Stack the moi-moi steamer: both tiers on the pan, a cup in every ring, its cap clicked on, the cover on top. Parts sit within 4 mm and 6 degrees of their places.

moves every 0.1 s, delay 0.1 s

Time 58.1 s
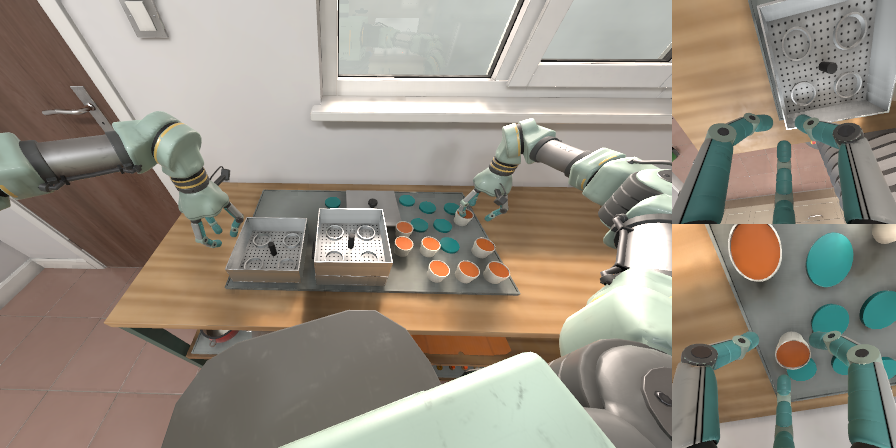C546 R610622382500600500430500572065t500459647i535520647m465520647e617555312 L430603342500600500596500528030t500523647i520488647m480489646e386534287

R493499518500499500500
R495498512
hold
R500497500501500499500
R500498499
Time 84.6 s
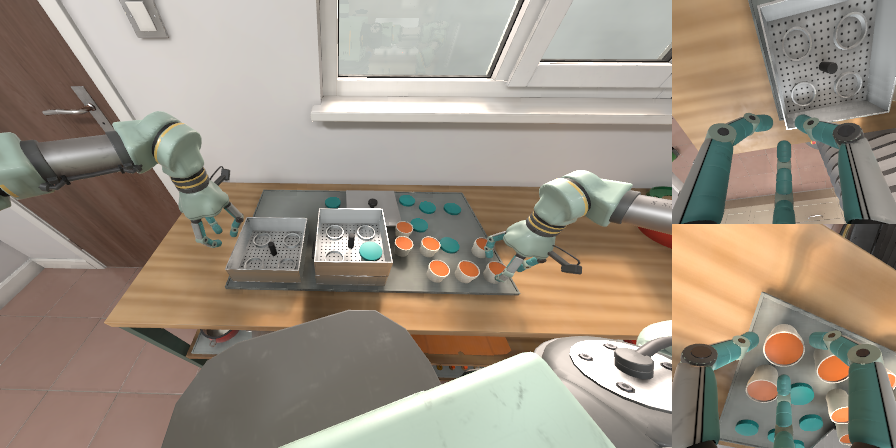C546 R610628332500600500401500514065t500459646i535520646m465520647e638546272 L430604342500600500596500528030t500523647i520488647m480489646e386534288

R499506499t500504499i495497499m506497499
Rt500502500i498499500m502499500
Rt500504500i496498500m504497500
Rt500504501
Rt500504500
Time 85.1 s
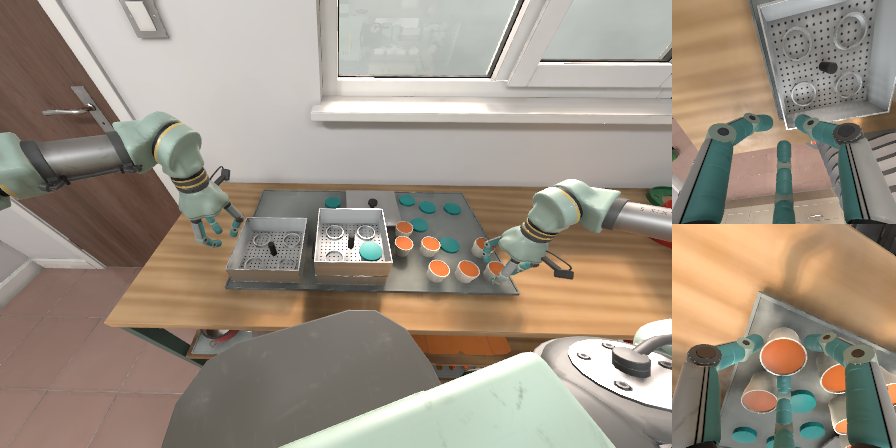C546 R610631332500600501401500514052t500466646i529517646m471517647e638546272 L430604342500600500596500528030t500523647i520488647m480489646e386534288

Rt500503499i497498499m504497499
Rt500508497i490494497m511494496
R500492499t500513495i484491494m517490493
R499479499i484491494m517490493
R493466501500497500500
R481460504499493500500
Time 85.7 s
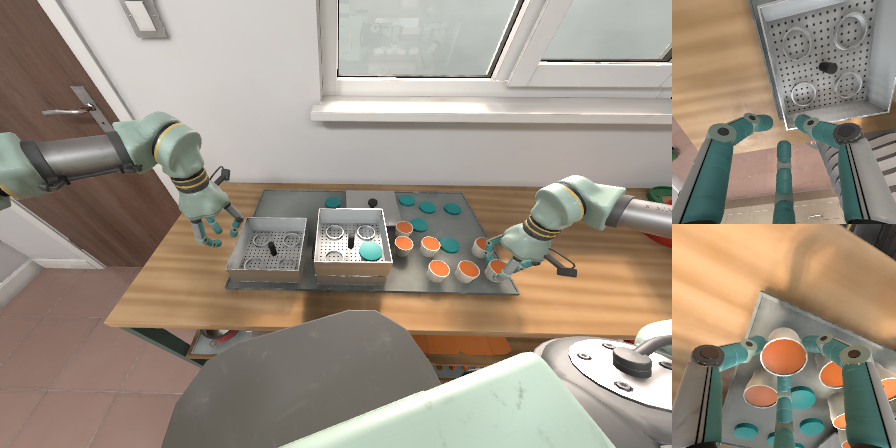C546 R609625333500600501401500513048t500468646i527516646m472516646e638545271 L430604342500600500596500528030t500523647i520488647m480489646e386534288

R466463510499488500500
R452470515500485500500
R443477518500483500500
R439480519500482500500
R438480519500482500500
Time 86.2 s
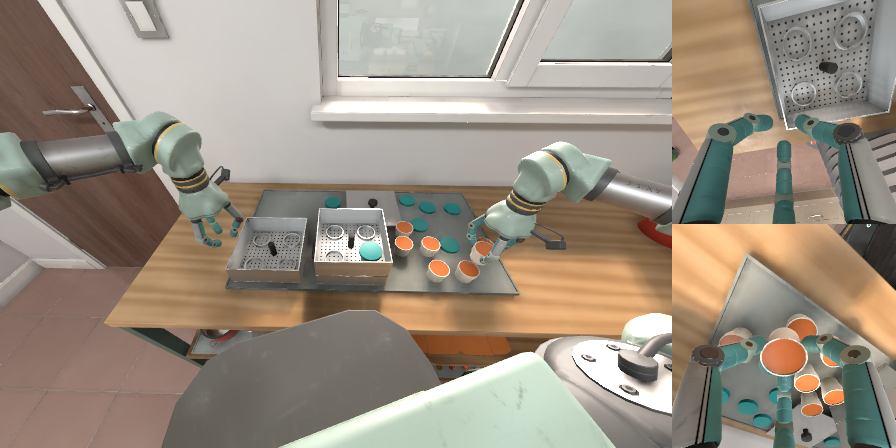C546 R590613339500600500400500492048t500468646i527516646m473516646e635553284 L430604342500600500596500528030t500523647i520488647m480489646e386534288

R437480520500482500500e469525558
R437480520500481500500e463519559
R437479520500481500500
R437479519500482500500
R437480519500482500500
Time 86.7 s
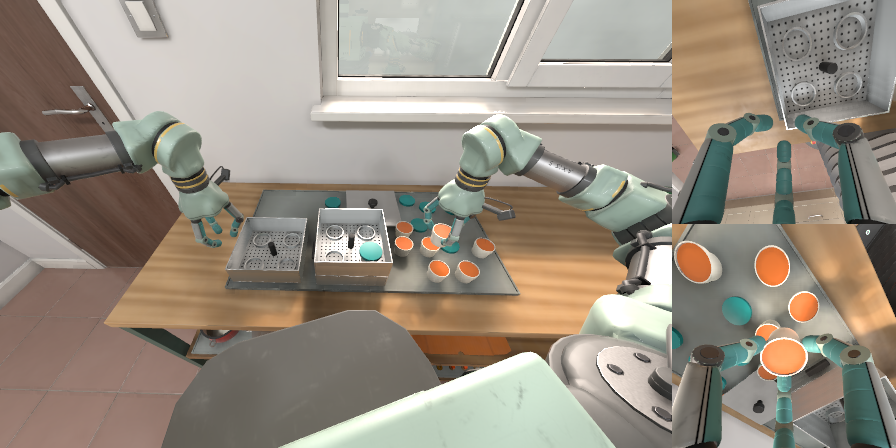C546 R564606348500600499406500465048t500468646i527516646m473516646e620562308 L430604342500600500596500528030t500523647i520488647m480489646e386534287

R437482519500482500500
R437484519501482500500
R437487519501482501500
R437491519501482501500
R442494518500483500500
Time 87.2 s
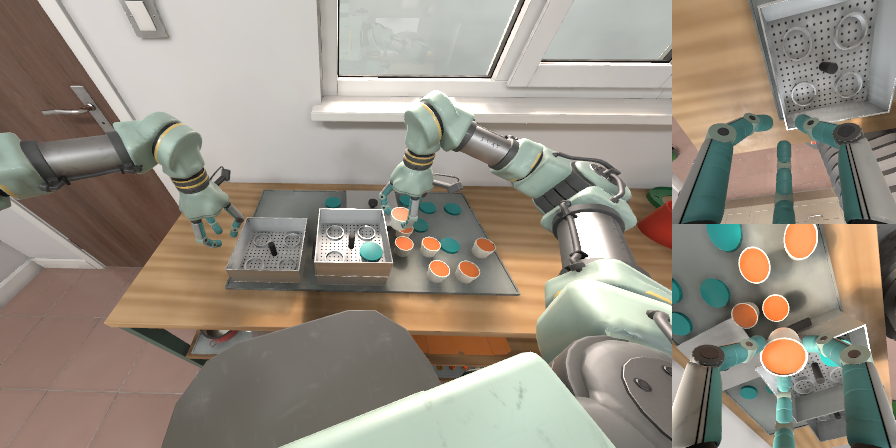C546 R537600357500600500419499441048t500468646i527516646m473516646e598560327 L431604342500600500596500528030t500523647i520488647m480489646e386534287

R450496515500486500500m515489494e454487525
R464497510501491500500e468489516
R480499505501495501500e483494508
R493500501e493500503
Re497503501
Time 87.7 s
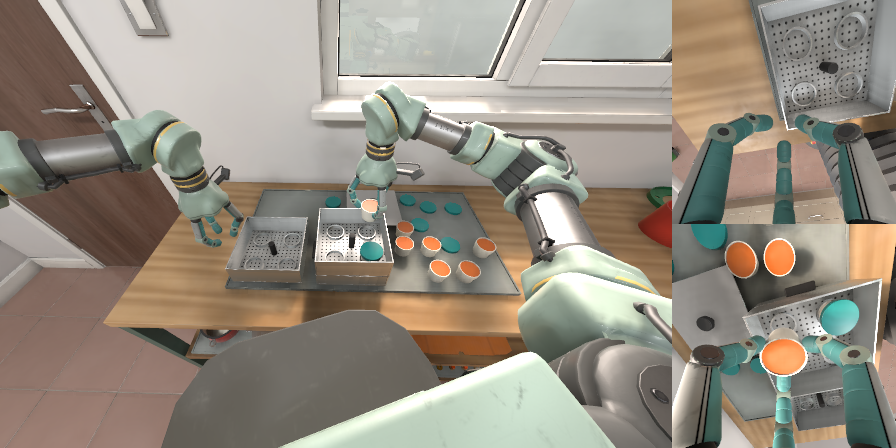C546 R523599362500600500428500431048t500468646i527516646m472516646e586555334 L431603342501600500596500528030t500523647i520488647m480489646e387534287

hold
hold
hold
hold
R500511499
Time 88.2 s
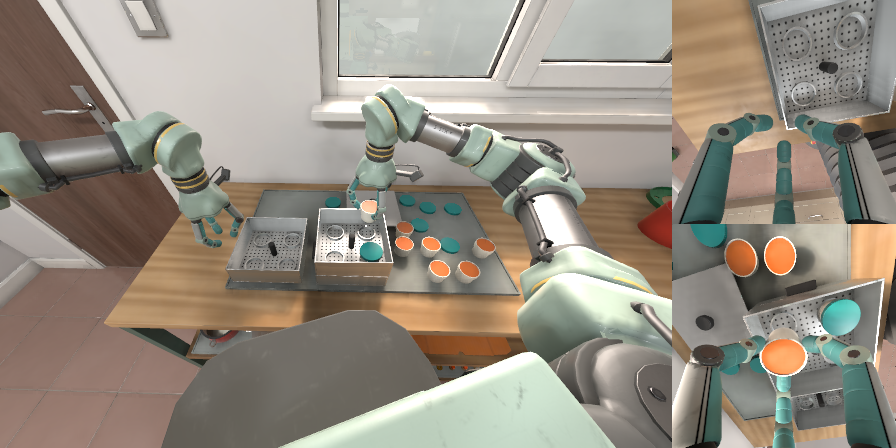C546 R523600362499600500428499431048t500468646i527516646m472516646e586557334 L431604342501600500596500528030t500523647i520488647m480489646e386534287

R500524499500500499500
R500536499
R500539498
R500534499
R500525498t500509498i489493496m512492496
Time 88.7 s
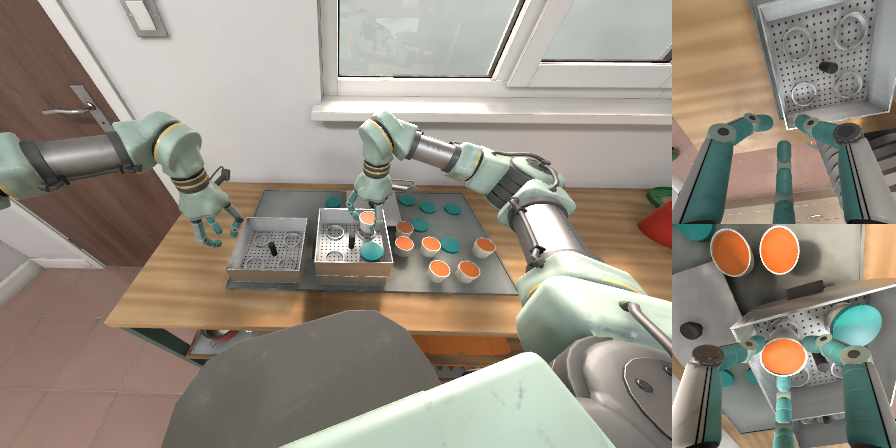C546 R523613362500600499428500431048t500468646i527516646m472516646e586565333 L431604342501600500596500528030t500523647i520488647m480489646e386534287

R500514499t500503499i496498499m504497499
R500506499t500499500i501500500m499500500
Rt500498500i502501500m498501500
Rt500497500i503502500m497502500
Rt500496500i503502500m497502500
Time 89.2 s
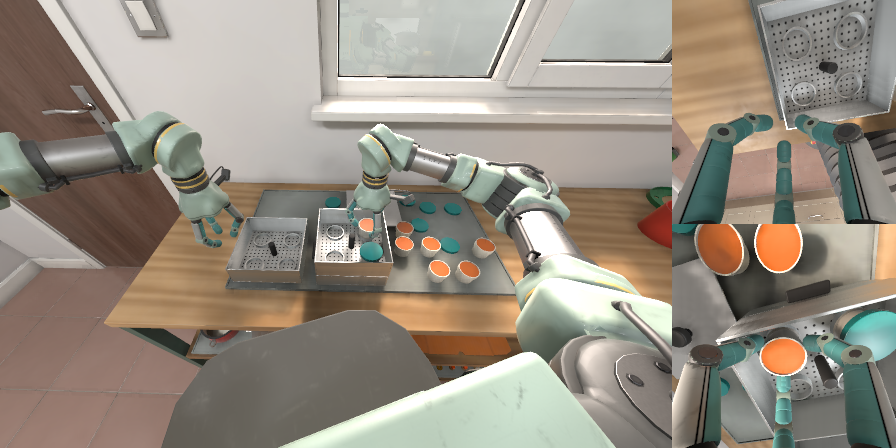C546 R523617362500600500428500431053t500465646i529517646m470517647e586567332 L431604342501600500596500528030t500523647i520488647m480489646e386534287

Rt500496500i504503500m497502500
Rm498502500
hold
R500490498m499501500
R500475498i501500500
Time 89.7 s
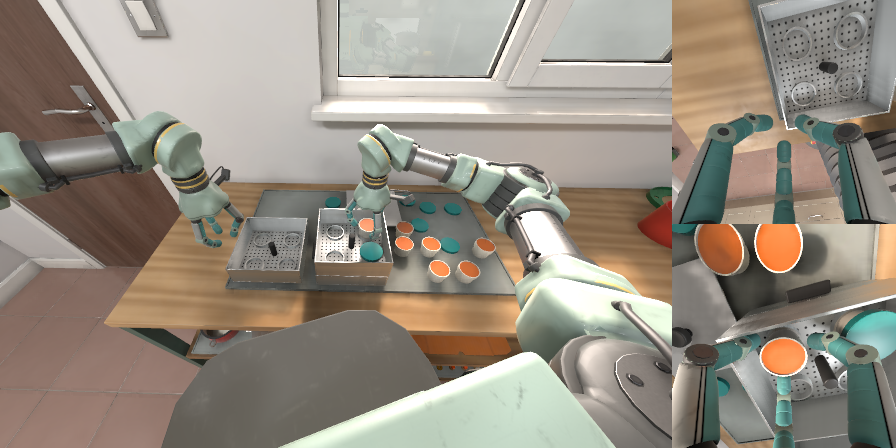C546 R523617362500600500428500431061t500461646i533520646m467519647e586567332 L431604342501600500596500528030t500523647i520488647m480489646e386534287

R503461500t500497500i503501500m497502500
R508452503501501500500
R519458507500503500500
R532471512500504500500
R543491516500505500500
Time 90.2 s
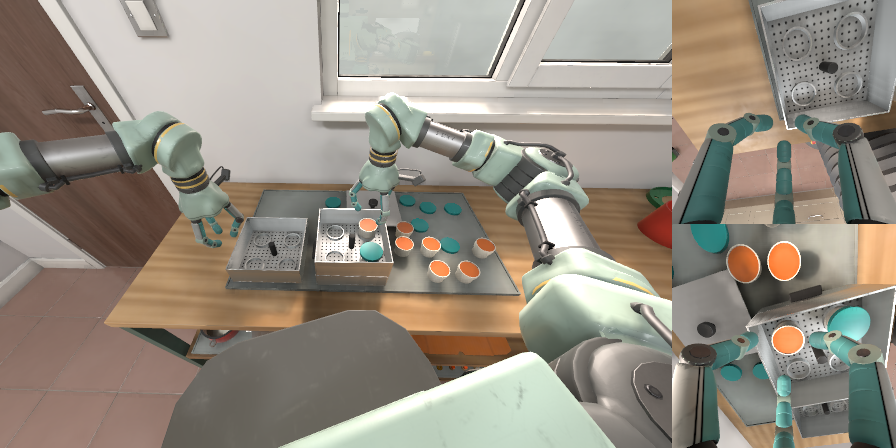C546 R529601364500600500426500433067t500459646i536520646m464521647e590557332 L431604342501600500596500528030t500523647i520488647m480489646e386534287

R551507520500505500500
R554519521500505500500
R556524522500505500500
R554528521501505500500
R551533520501506500500
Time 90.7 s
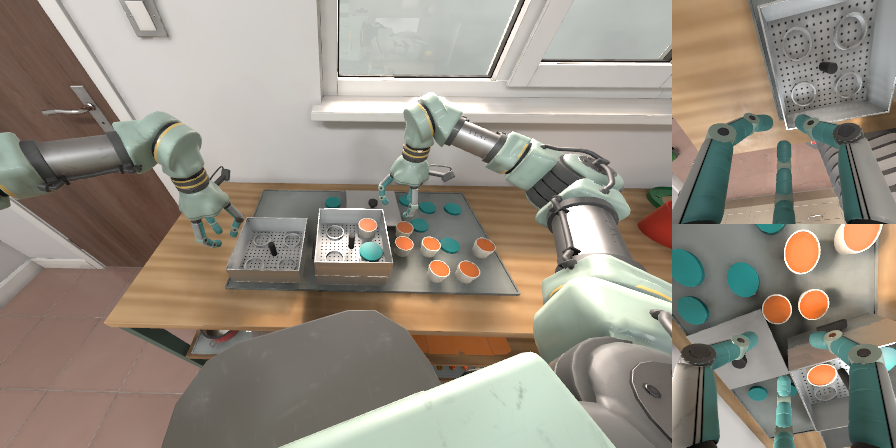C546 R551608373500600500421500438067t500458646i536520646m464521647e602559325 L431604342501600500596500528030t500523647i520488647m480489646e386534287

R547538518501506499500
R545540518500506499500
R540538515500505499500
R530534511501504500500
R519526506
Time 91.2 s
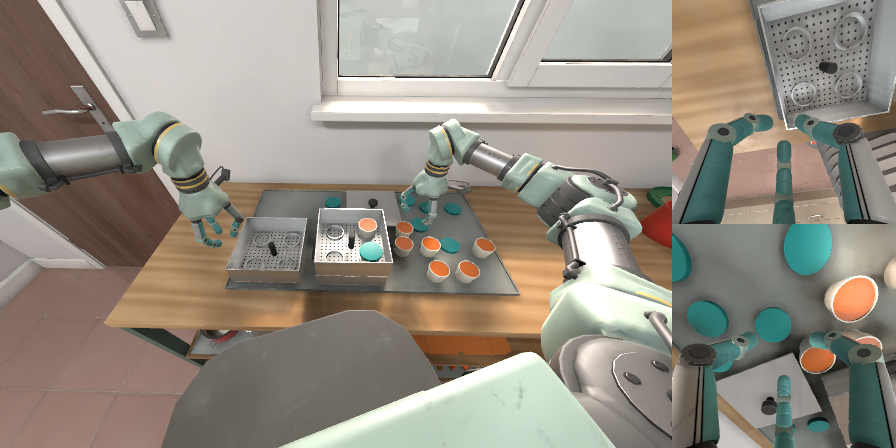C546 R570625381500600499417500445067t500458646i536521646m464521647e606566320 L431604342500600500596500528030t500523647i520488647m480489646e386534287

R509515503
R503506500
hold
hold
hold
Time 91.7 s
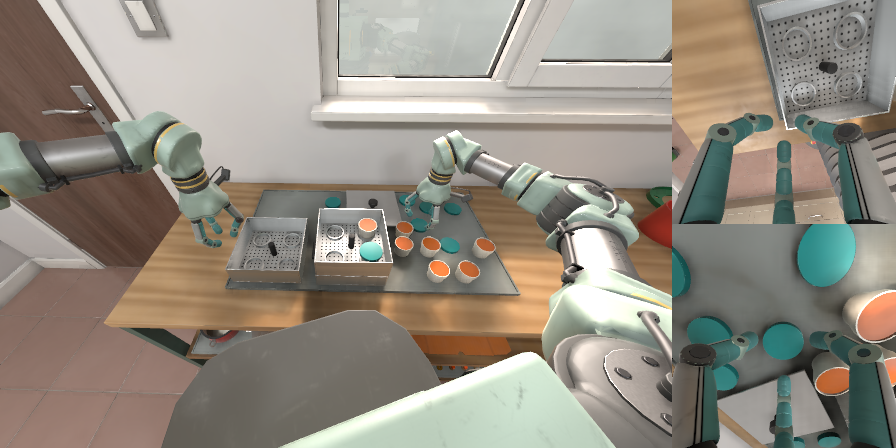C546 R572630382500600500416500445067t500458646i536521646m464521647e607568320 L430604342500600500596500528030t500523647i520488647m480489646e386534287

hold
hold
R499498499
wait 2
R499507499
R498516500
R498521500
R499518500500500500500t500504500i497498500m504498500
R499512499i496498500
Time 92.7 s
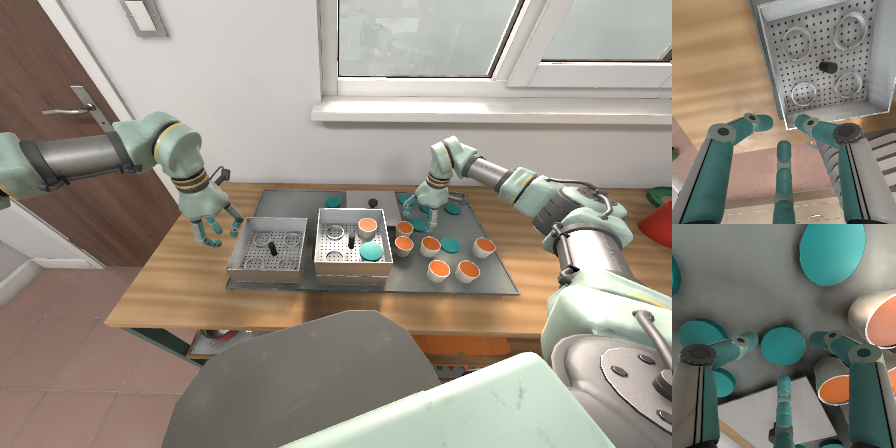C546 R572635382500600500416500445067t500459646i536520646m464521647e606571320 L431604342500600500596500528030t500523647i520488647m480489646e386534287

R499506499t500505500i496498500m504497500
R499502498t500505500i496498500m504497500
Rt500505500i496498500m504497500
Rt500501500i499499500m501499500
Rt500503499i495497499m506497499
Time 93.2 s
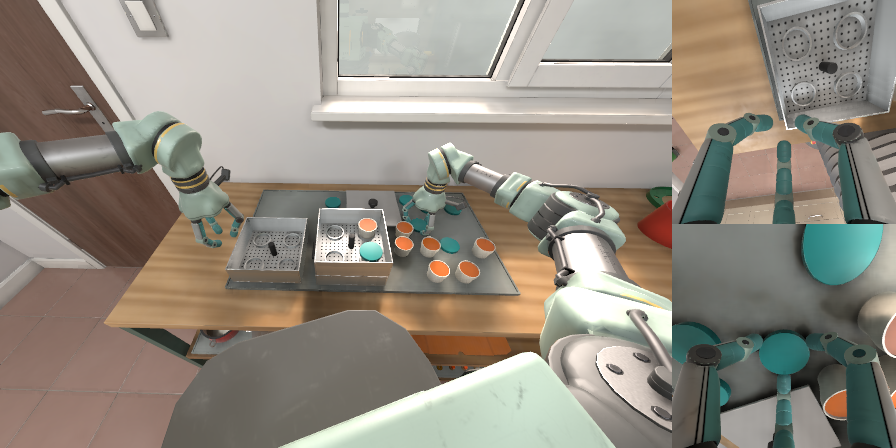C546 R572638382500600500416500445057t500464647i531518647m468518647e605572320 L431604342501600500596500528030t500523647i520488647m480489646e386534287

Rm507497498
Rt500505499i494496498
R500492499m507497498
R500479499
R494465497500499500500i494497499
R483455492500498500500m506496499
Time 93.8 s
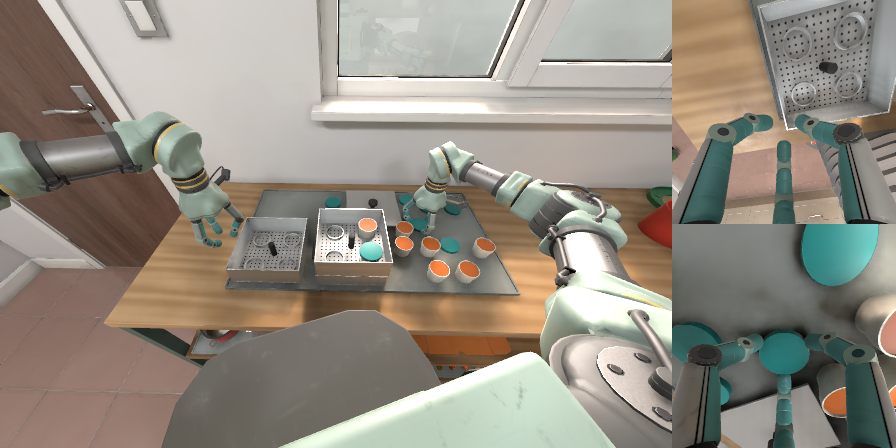C546 R572634382500600500416500445055t500465646i531517646m469518646e606569320 L431604342500600500596500528030t500523647i520488647m480489646e386534287

R471451487500496500500
R462451483500495500500
R456453481500494499500
R453455480499494500500
R450463478499494500500
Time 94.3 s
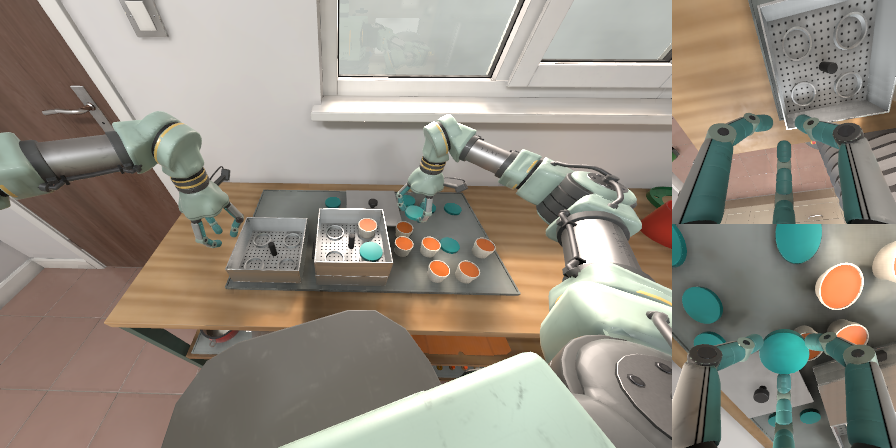C546 R558615377500600501420501440055t500465647i531518646m469518647e603561324 L430604342500600500596500528030t500523647i520488647m480489646e386534287

R446474476499494500500
R442486474500494500500e470503518
R440492473500494500500
R444495475500495500500
R452496478500496500500
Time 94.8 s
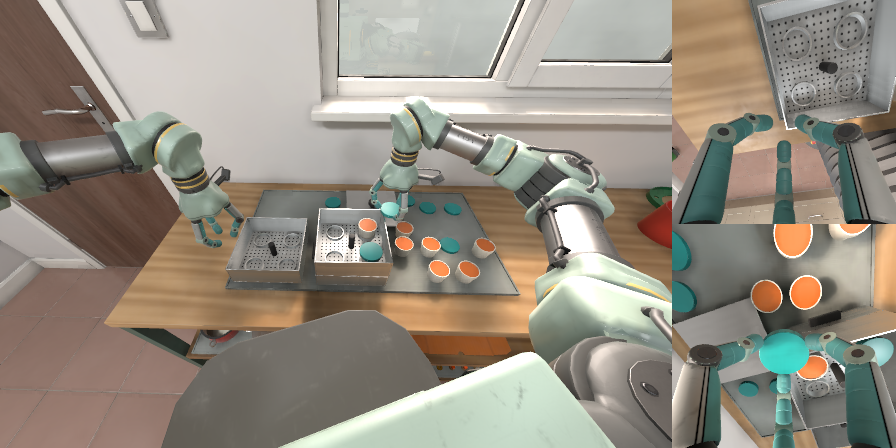C546 R535607367500600500425500433055t500465647i531518646m469518647e592560331 L431604342500600500596500528030t500523647i520488647m480489646e386534287

R465498484500497500500
R481500490
R493501496
hold
R500500499
